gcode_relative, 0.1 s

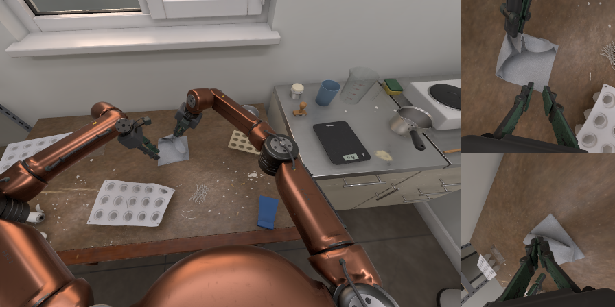R 781 190 86, 16 51 -85, -31 -79 -53, 2. L 686 291 66, 4 -26 -97, -99 -17 0, 25. Camera 193 -6 764, 55 -5 -83, -10 -100 0

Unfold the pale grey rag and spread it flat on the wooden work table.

T1 G91 G1 X0.0 Y0.1 Z0.0 A0.0 B0.0 C0.0 S5.5
T2 G91 G1 X1.8 Y-8.0 Z-13.7
